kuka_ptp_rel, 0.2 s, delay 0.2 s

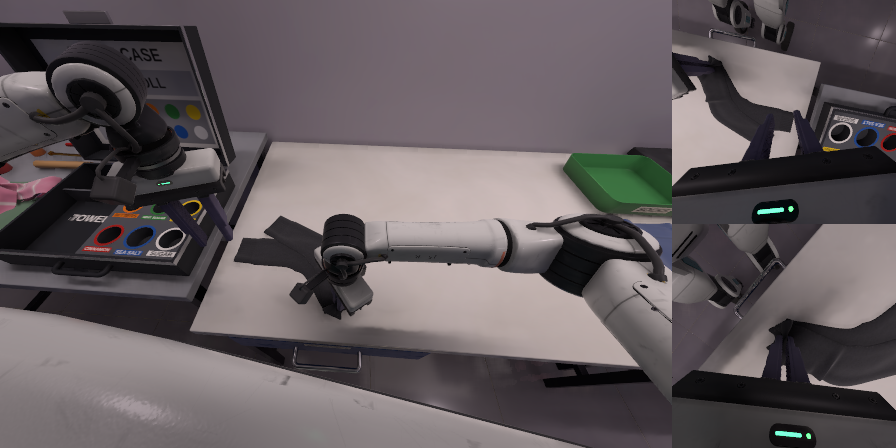R joints 71 6 -97 102 -110 85 -36, 322 43 836, 0 0 -100, 72 69 0, 8. L joints 81 72 -70 130 -85 101 -95, 336 293 1013, 0 0 -100, -46 89 0, 36. Torso joints 400. Base. Head 12 52. Camera 143 16 1362, 60 13 -79, 21 -98 0

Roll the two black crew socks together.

R: PTP_REL {A1 1.72, A2 -0.44, A3 1.75, A4 -0.07, A5 2.11, A6 1.51, A7 -0.31}
R: GRIP(8.3)
L: PTP_REL {A1 0.01, A2 0.05, A3 0.01, A4 0.09, A5 0.02, A6 -0.01, A7 0.04}
